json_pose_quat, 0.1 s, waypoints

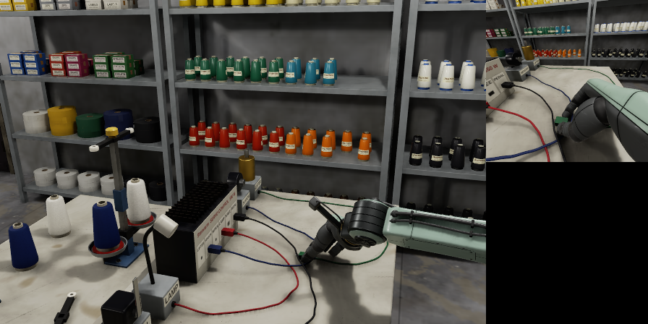R 600 -157 18, 60 -1 -80, -2 -100 0, 4, tips 21 39 149, 22 71 151, 8 53 81, -14 50 72. Camera 316 767 599, 41 -84 -34, -90 -43 -3
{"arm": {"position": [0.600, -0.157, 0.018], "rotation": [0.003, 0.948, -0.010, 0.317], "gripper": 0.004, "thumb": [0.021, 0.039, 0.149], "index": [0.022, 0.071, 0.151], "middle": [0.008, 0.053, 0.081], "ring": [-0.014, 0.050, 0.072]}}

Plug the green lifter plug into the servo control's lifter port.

{"arm": {"position": [0.588, -0.160, 0.028], "rotation": [0.005, 0.948, -0.010, 0.317], "gripper": 0.000, "thumb": [0.021, 0.052, 0.145], "index": [0.024, 0.058, 0.147], "middle": [0.008, 0.053, 0.077], "ring": [-0.014, 0.051, 0.068]}}
